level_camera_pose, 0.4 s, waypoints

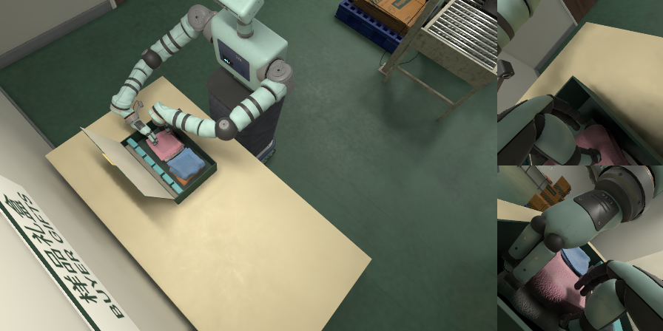R -362 1189 647, 22 95 -21, 69 -30 -66, 39, tips 13 14 105, 18 65 105, 3 65 105. L -309 1189 704, 22 95 -21, 69 -30 -66, 39, tips 12 -14 105, 17 -66 105, 3 -66 105. Base. Camera 1257, 7 91 41, 100 -7 0
R409797412522595479569470434039t500500500i500500500m500500500 L423797426522595479569470434039t500500500i500500500m500500500 B500500500

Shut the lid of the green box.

R409787412505600495572493431039 L423787426505600495572493431040
